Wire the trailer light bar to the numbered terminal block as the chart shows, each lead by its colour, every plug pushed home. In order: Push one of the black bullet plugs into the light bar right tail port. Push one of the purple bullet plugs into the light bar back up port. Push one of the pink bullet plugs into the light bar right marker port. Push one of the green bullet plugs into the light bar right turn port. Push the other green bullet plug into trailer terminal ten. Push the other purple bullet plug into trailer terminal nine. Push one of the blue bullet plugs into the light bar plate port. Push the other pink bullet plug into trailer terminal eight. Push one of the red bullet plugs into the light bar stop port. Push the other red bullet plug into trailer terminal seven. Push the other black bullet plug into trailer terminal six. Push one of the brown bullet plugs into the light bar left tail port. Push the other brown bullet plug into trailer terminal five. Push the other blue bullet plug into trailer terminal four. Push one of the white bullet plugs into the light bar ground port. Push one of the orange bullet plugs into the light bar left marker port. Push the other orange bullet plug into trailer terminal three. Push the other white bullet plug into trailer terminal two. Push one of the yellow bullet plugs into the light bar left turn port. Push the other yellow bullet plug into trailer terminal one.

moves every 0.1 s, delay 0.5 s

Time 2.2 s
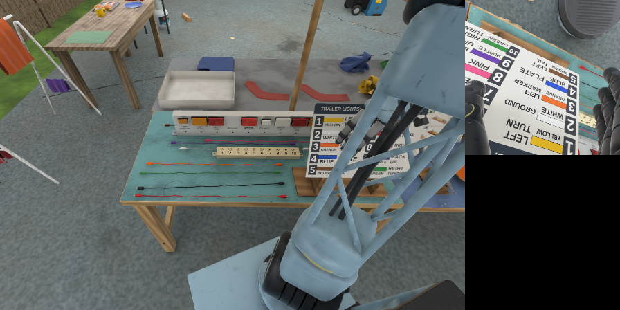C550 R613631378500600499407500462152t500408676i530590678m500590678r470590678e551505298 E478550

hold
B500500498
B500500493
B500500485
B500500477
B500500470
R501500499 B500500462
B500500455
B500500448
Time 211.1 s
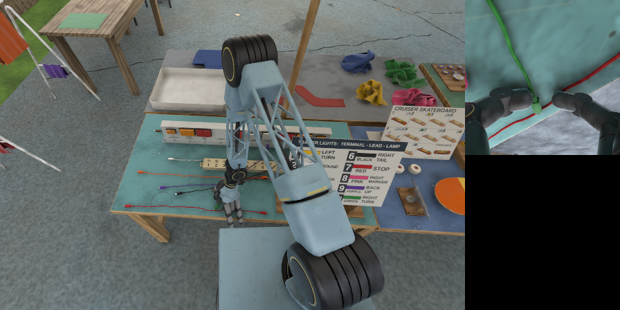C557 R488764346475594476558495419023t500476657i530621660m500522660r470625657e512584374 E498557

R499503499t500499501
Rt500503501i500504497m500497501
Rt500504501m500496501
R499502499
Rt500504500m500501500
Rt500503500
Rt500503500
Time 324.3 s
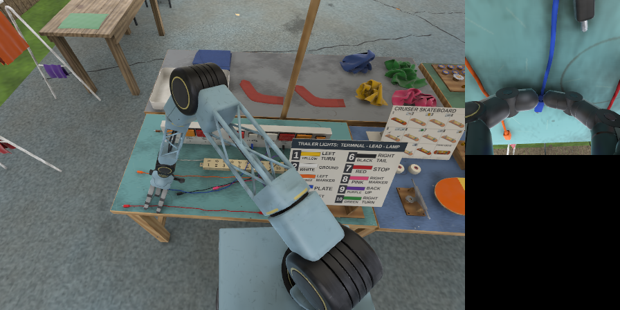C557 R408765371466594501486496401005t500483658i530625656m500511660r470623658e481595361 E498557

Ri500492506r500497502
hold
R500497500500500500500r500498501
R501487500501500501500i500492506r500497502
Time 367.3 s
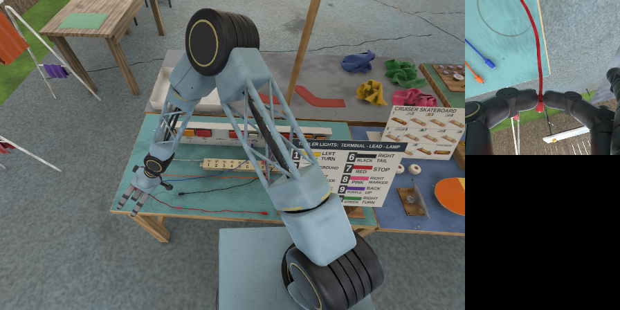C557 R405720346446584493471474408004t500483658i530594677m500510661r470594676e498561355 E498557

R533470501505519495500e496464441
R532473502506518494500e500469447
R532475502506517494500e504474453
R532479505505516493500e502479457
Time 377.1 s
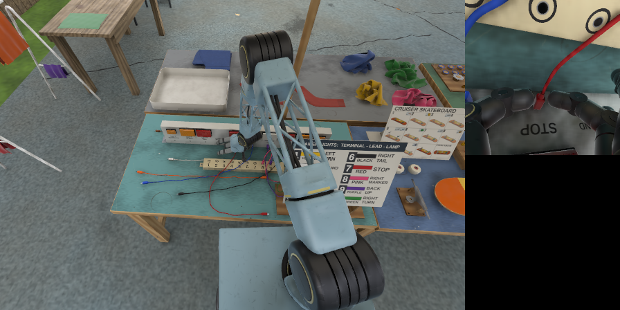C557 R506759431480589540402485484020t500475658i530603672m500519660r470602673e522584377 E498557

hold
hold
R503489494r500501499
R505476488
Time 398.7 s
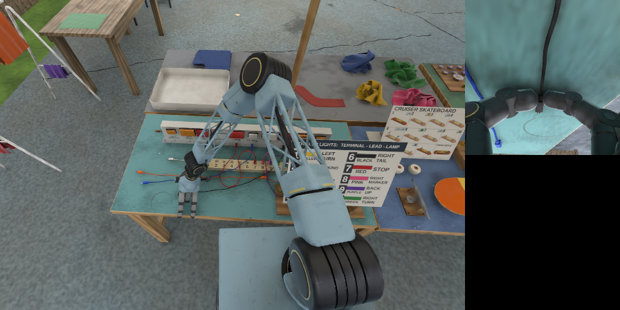C557 R440765362467594489520495402005t500482657i530624658m500510660r470617663e525603383 E498557

R506476505502500499500e509478497
R512464508502498495500t500508496i500492506m500487492r500494503e515470496
R517457509503495490500t500505498i500492505m500491496r500494503e518466495
R523452510504493486500i500492505e517462492
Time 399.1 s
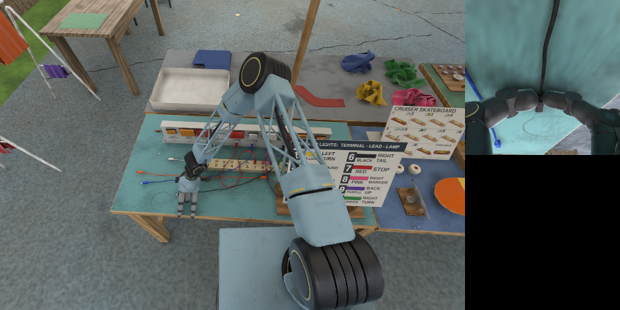C557 R440765361467594488520494402005t500482657i530622659m500510660r470607670e525603383 E498557

R530448512505491481500t500506497i500492505m500490494e509456487
R537446515507489476500t500507496i500492505m500489493r500499500e498452481
R543449517509487472500t500508495i500492504m500488492e486452477
R548456519511486470500t500509495i500492504m500486491e476456474
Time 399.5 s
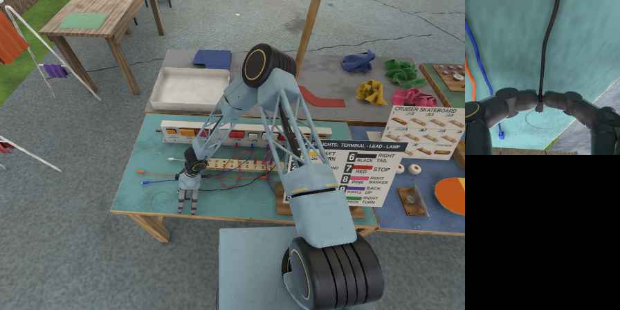C557 R443757363470595489520496402004t500482657i530614665m500510660r470599674e528595382 E498557

R552461521513485469500i500493504
R556469522515485469500t500511494m500484490
R559478524518485470500
R562492524519485471500
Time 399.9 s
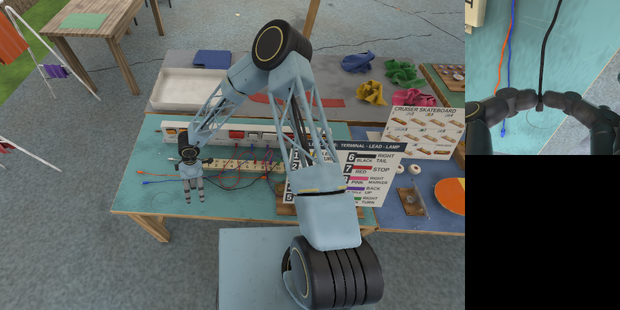C557 R455737369493600495531497405004t500482658i530604671m500510660r470594677e532578377 E498557

R563506525520486472500e460519497
R560519526520487474500e463539509
R554531526520488478500e462555514
R546538526518489481500
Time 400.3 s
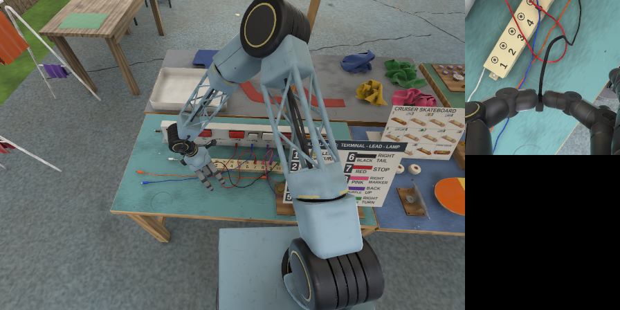C557 R476721378531594515549498413004t500482658i530596676m500510660r470594676e523562367 E498557

R538542524516490485500
R532544524514491487500
R526540522509494492500e475557505
R520532519505497495500e485541503
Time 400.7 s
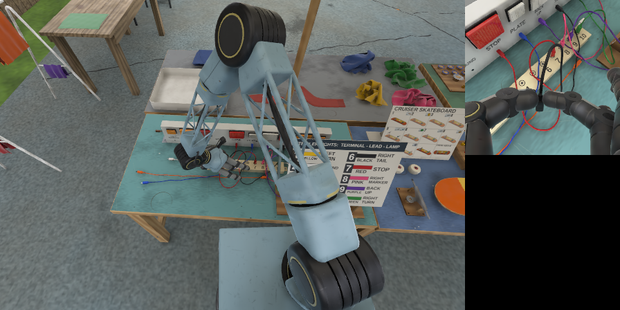C557 R501722389555571545564499423004t500483658i530595677m500510661r470595676e510567365 E498557

R511518512e494521502
hold
hold
Rt500508496i500499500m500487493r500499500
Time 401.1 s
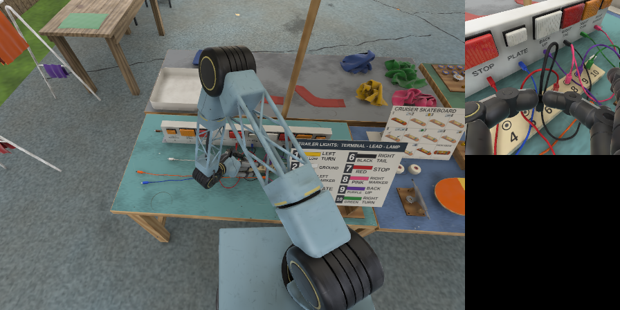C557 R517737399560546565574500433004t500483658i530595677m500510661r470595676e497592370 E498557

Rt500505498m500491496
R501501500501500500500
R501503499504500498500m500491495
R501504499506500496500t500506497r500501500
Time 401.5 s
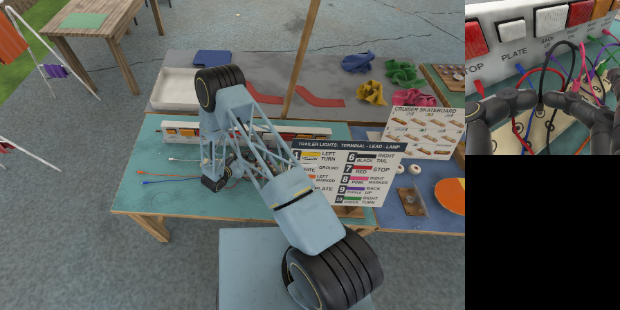C557 R522746405560541569576499435004t500483658i530595677m500510661r470595676e493603371 E498557

R501504499507500496500i500501500m500490495
R501502499506500497500m500491495
R501502499
R500502500501500499500
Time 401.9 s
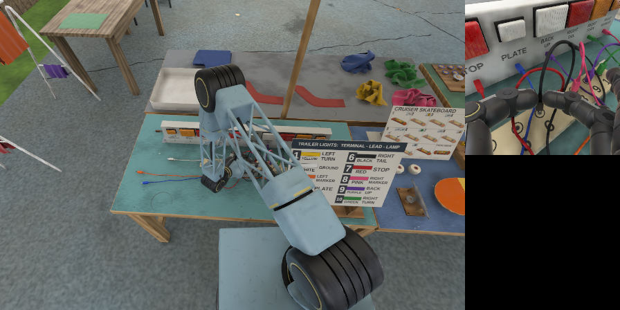C557 R522746405560541569576500435004t500482658i530593677m500510661r470593676e493603371 E498557

R499503500
R500503500
R500502500
R500502500
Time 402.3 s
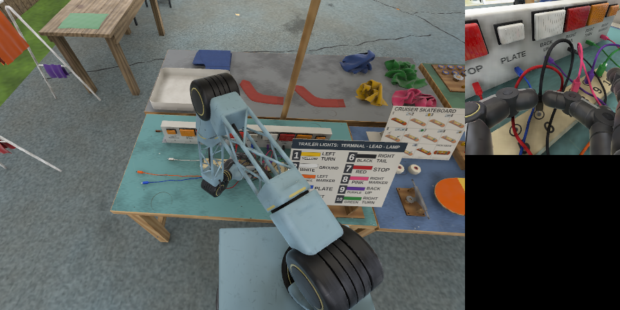C557 R523747404561532572576502435004t500482659i530595677m500510661r470595676e489610370 E498557

R500502500
R500503500
hold
R500502499
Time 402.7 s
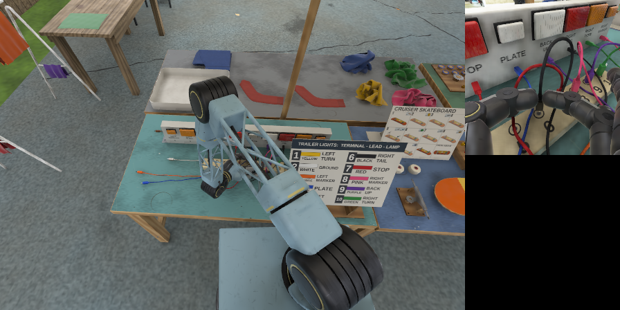C557 R523748404562531572576501435004t500482659i530595677m500510661r470595676e488612370 E498557

R500503499
Rt500507497m500490494
R501503500t500508496m500489493
R501503500m500487492
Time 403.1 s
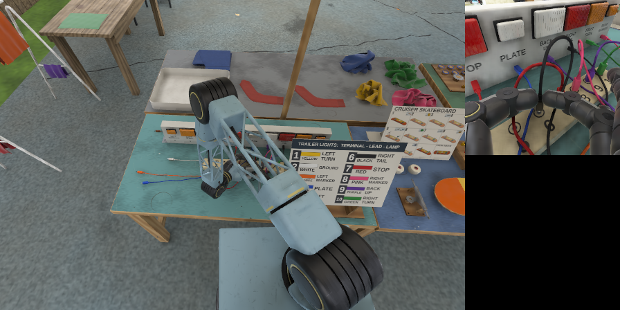C557 R523749405562531572576501435004t500482659i530595677m500510661r470595676e488613370 E498557

R501503500t500509495m500486491
R500504500t500510494m500484490
Rt500511494m500483489
R501504500
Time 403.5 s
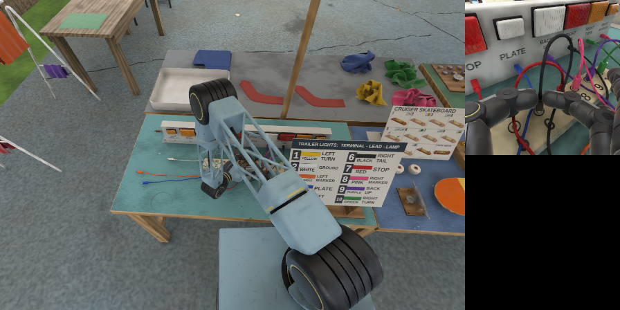C557 R523750404562531572576502435004t500482659i530595677m500510661r470595676e488614370 E498557

hold
hold
hold
hold
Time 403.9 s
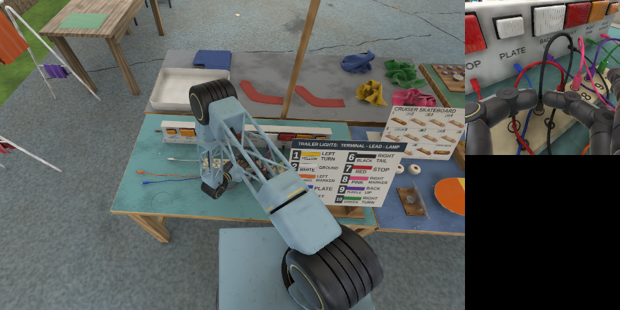C557 R523750405562531572576502435004t500483659i530595677m500510661r470595676e488614370 E498557

R501504500
hold
hold
hold
R501505500
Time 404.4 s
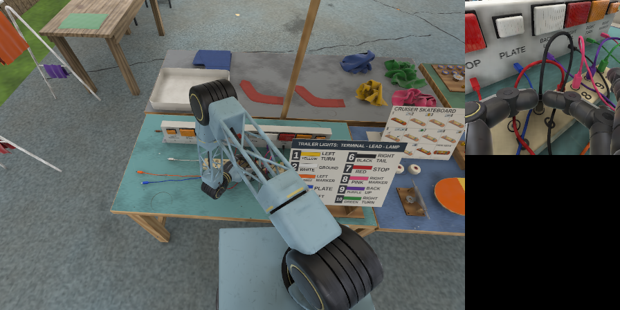C557 R523751405562531572576502435003t500483658i530595677m500510661r470595676e488615370 E498557

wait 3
R501504501
R500505503
R500505504
R500504504
R502503502
R503503501
R503504499
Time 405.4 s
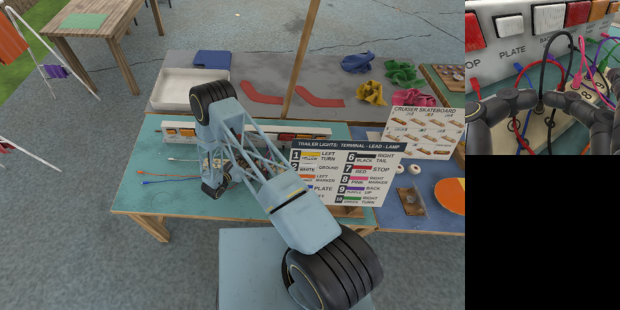C557 R523751405562531573576502435004t500483658i530595677m500510661r470595676e488615370 E498557

R502504497
R500504497
R498504498
R497504500
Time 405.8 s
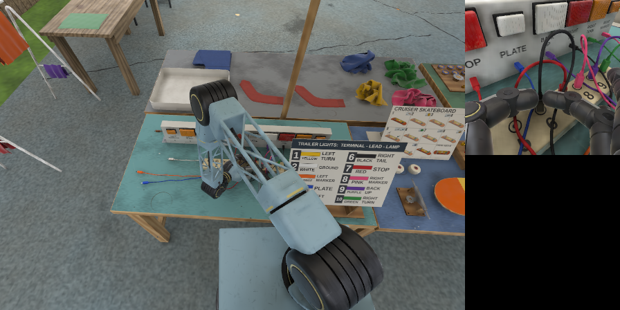C557 R523751405562531572576501435004t500483659i530595677m500510661r470595676e488615370 E498557

R497504501
R499505502
R501505501
hold
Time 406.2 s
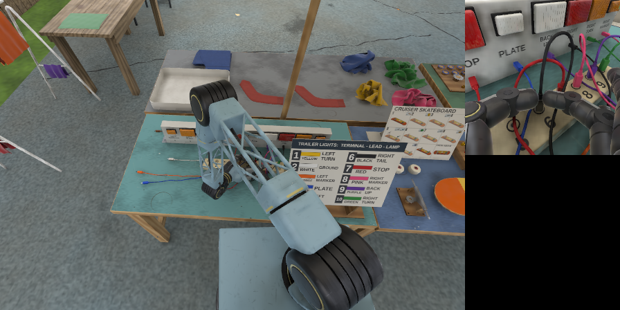C557 R523752405562531573576502435004t500483659i530595677m500510661r470595676e488616370 E498557

R501504500
hold
hold
hold
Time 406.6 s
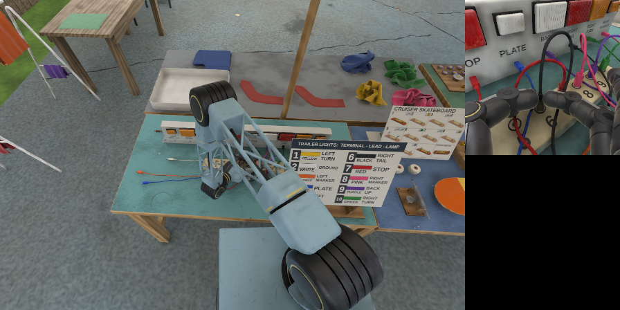C557 R522752405562531572576502435004t500483659i530595677m500510661r470595676e488616370 E498557

R500500500t500510494i500502499m500484490r500502499
R501499500t500505496i500512494m500493494r500512494
Rt500497499i500519489m500505497r500517491
Rt500493501i500525483m500512499r500522486
Rt500492501i500519486m500513500r500516489
Rt500493500i500513490m500509501r500514489
